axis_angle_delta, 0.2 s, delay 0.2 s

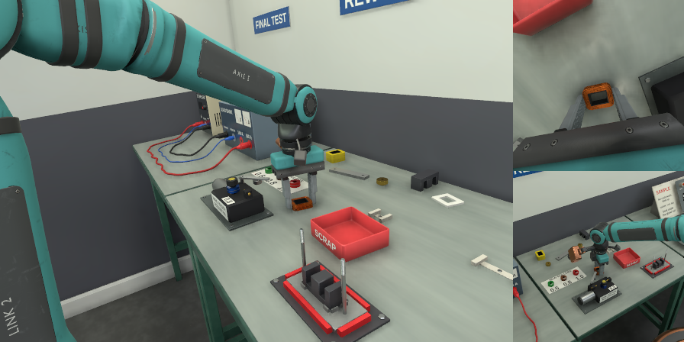R 635 80 15, 0 0 -100, -88 48 0, 48. Camera 129 -408 357, 58 74 -34, 75 -65 -12

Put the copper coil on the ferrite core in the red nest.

position: -1.2 -1.3 3.8; rotation: -0.49 -0.34 0.80 0.3; gripper: 3.9
